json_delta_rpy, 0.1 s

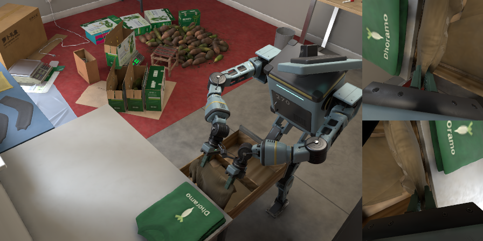R 684 -84 248, 48 3 -87, 88 -1 48, 12. L 680 86 234, 47 4 -88, -88 1 -47, 9. Base. Camera 1504 649 1558, -49 -55 -68, -76 65 2

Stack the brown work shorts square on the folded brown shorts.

{"right": {"position": {"x": -0.2, "y": 0.1, "z": -7.1}, "rotation": {"roll": 0.2, "pitch": -0.5, "yaw": -0.1}, "grip": 0.06}, "left": {"position": {"x": -0.6, "y": -0.1, "z": -7.6}, "rotation": {"roll": 0.6, "pitch": -0.3, "yaw": 0.0}, "grip": 0.05}}
